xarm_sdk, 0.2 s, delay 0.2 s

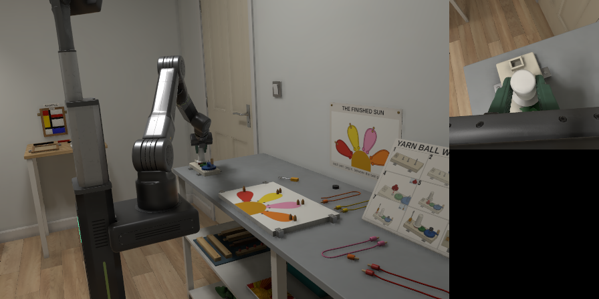R 455 593 104, 16 62 -76, 97 -26 -1, 32. Base. Camera -235 -1289 551, 39 89 -22, 91 -41 -6
arm.set_servo_cartesian([454.5, 593.1, 103.8, -179.5, -40.2, 74.7])
arm.set_gripper_position(249)
base.move(0.0, 0.0, 0.0)

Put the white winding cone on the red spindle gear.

arm.set_servo_cartesian([454.5, 592.9, 98.9, -179.7, -40.2, 74.7])
arm.set_gripper_position(202)
